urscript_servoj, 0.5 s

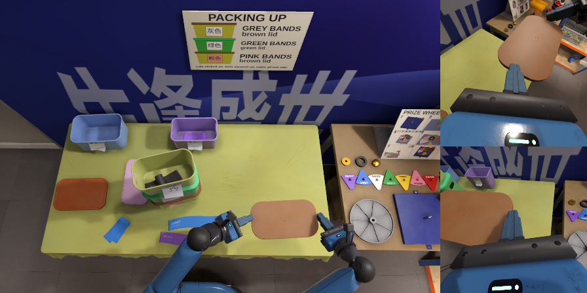R joints 54 15 103 53 -94 121, 506 -493 1152, 77 30 -56, 36 -93 1, 0. L joints -39 15 101 24 -62 155, 497 -229 1151, 38 -77 -52, -90 -44 0, 0. Torso joints 837. Base. Camera 332 -127 2247, 38 1 -93, 2 -100 0
servoj([0.9345, 0.2592, 1.8035, 0.9298, -1.6409, 2.1134]) # right
rq_move(255) # right
servoj([-0.6872, 0.2598, 1.7694, 0.4117, -1.0822, 2.7037]) # left
rq_move(255) # left
set_torso([0.837])
set_base([0.000, 0.000, 0.0000])

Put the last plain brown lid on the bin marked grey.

servoj([0.6743, 0.1764, 2.0591, 0.8453, -1.6294, 2.3593]) # right
servoj([-0.4462, 0.1684, 2.0296, 0.5366, -1.2948, 2.6393]) # left
set_base([0.000, 0.000, 0.0002])
